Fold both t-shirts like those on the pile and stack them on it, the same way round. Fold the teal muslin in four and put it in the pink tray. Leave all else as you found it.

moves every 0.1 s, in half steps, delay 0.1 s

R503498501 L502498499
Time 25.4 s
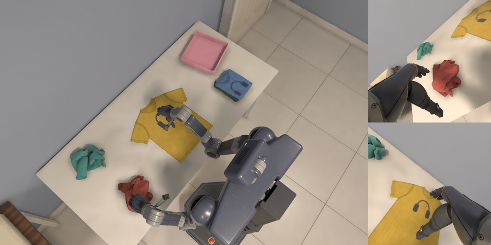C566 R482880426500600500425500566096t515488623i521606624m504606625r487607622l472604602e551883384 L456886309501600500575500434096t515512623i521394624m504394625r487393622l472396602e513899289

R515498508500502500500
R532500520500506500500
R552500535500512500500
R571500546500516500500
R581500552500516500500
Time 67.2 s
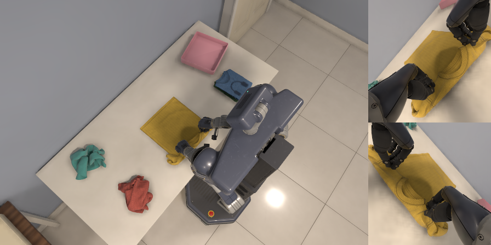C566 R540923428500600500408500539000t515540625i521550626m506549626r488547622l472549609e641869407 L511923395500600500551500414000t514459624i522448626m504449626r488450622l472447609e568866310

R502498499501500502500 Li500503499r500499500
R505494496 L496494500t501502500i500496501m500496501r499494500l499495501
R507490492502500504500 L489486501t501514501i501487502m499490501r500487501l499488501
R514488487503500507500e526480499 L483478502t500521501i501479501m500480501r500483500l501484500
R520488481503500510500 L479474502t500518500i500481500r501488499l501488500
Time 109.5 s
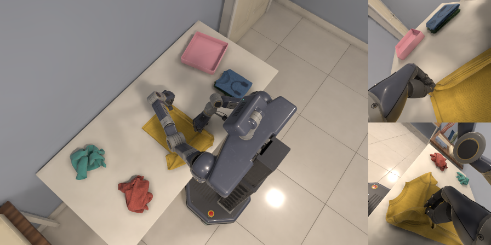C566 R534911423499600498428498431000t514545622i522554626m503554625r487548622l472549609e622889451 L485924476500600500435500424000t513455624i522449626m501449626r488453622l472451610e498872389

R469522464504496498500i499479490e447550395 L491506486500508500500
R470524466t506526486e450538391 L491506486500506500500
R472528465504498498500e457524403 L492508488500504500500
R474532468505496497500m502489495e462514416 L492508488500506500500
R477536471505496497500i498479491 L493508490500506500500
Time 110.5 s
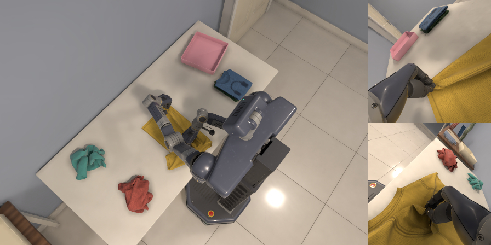C566 R519926408503600504432505427000t514545622i521554626m504554625r487547622l472549609e603901414 L481929471500600500428500431000t512455624i522449626m501448626r488453622l472451610e495870389

R502500499500500500500
hold
hold
hold
hold
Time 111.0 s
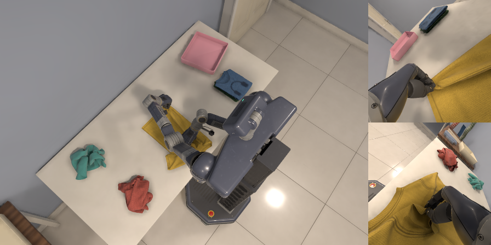C566 R519927408504600504432505427000t514545622i521554626m504554625r487547622l472549609e603901414 L481929471500600500428500431000t512455624i522449626m501448626r488453622l472451610e495870389

R503500501
L504498498
hold
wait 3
R508504503498500501500 L501502497
R512510507495500504500e529498555 L502504499
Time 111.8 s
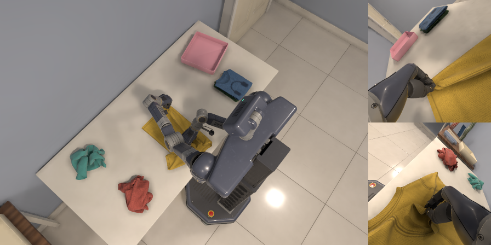C566 R519927408504600504432505427000t514545622i521554626m504554625r487547622l472549609e603901414 L481929471500600500428500431000t512455624i522449626m501448626r488453622l472451610e495870389

R513512509495500504500 L503504501
R515514508495500504500 L503504501
hold
R504502500498500501500
hold
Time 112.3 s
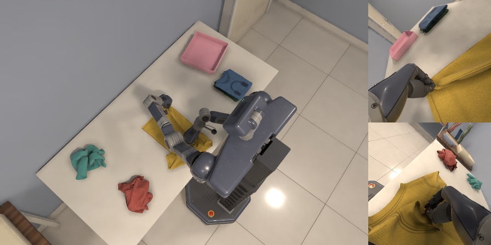C566 R522929410500600501432501426000t514545622i521554626m504554625r487547622l472549609e610899427 L481930472500600500428500431000t512455624i522449626m501449626r488453622l472451610e495870389

hold
hold
R497500493 L498500492t507466482i497520490m504512494
R492502488t504517492i499486494m500494497r500505500l499504501e488504475 L492500488t505477489i498512494m503507496r499496501l499495500
R491502486t502498499i500501498m500504499r500510500l499510501e486504471 L489500486t503500497i499495500m502495498r499486501l498486501
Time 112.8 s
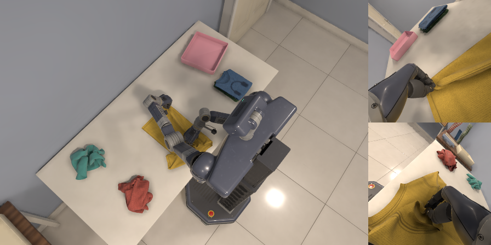C566 R522930410500600500432500426000t514545622i521554626m504554625r487547622l472549609e610899427 L481930471500600500428500431000t513455624i522449626m502448627r488453622l472451610e495870389

R491500486t501485502i500511500m500511500r499520502l500516501e488504475 L490500485t502516501i499492499m501491498r500484500l500482500
R491500486t501482503i500513500m501512500r500515500l501512500e487504477 L491500486t502519501i499487500m501488499r501489499
R492500488t501483503i500510500r500508499l501506499e487502477 L492498488t502519501i499486499m500489500r501493499l502494499
R492498488t500493501i500503500m500503500r501502499l501504499 L492498488t501507500i499488499m500495500r500496500l501497499
R490498489t500499500 L491498486t500501500i499494499
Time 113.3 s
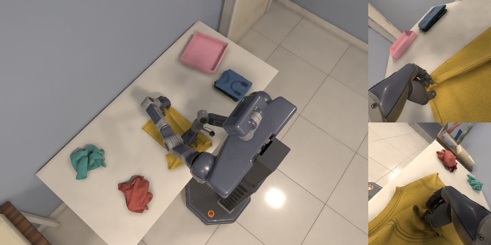C566 R519930407500600500432500426023t515528624i521566626m504566625r487565622l472565610e607900420 L478930468500600500428500431021t515472624i521436625m504435625r488436621l472433610e494871387

R489498487l500503500 L491498486t500498500i500501501m500501500l500499500
R491498486 L494498487i501504501
R491498486t500501500 L494498487
R492500488 L493498490i500502500
R497500493 L497498493
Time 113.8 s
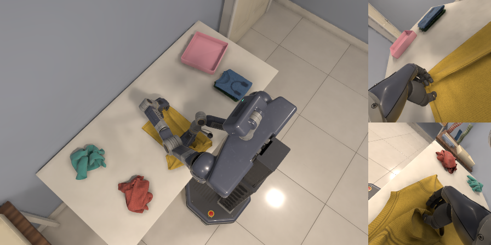C566 R516930404500600500432500426024t515527624i521566626m504566625r488566622l472568609e603901416 L475930465500600500428500431024t515472624i521434625m504434625r487434622l472432609e493873385

hold
hold
hold
hold
hold
R498482496498504501500 L499482494501496497500
